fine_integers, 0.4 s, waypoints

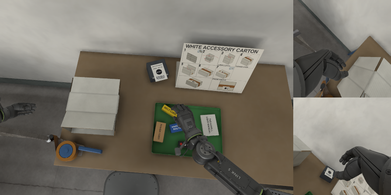R 519 -221 324, 50 32 -80, 78 23 58, 30, tips 13 18 105, 18 60 105, 4 61 106, -11 61 102, -23 62 92. L 540 450 239, 28 -78 -56, -42 -62 66, 12, tips 12 -27 105, 18 -52 105, 3 -51 105, -11 -52 102, -23 -54 92. Base. Camera 333 -115 1066, 32 2 -95, 5 -100 0
51919,-22115,32420,16112,22700,8536,2975,1274,1824,10495,1756,6044,10477,378,6074,10553,-1067,6116,10204,-2340,6227,9221,53969,45040,23854,21928,-3331,5580,1192,1248,-2714,10472,1773,-5182,10525,317,-5150,10527,-1066,-5209,10203,-2331,-5373,9192,0,0,0

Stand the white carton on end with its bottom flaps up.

51698,-21726,32620,16091,22691,8499,2891,1263,1827,10498,1759,6048,10475,379,6089,10558,-1069,6131,10207,-2289,6206,9223,53748,45429,23854,21873,-3417,5554,1198,1257,-2708,10500,1759,-5165,10552,319,-5167,10534,-1067,-5216,10202,-2322,-5392,9193,1076,-2361,147
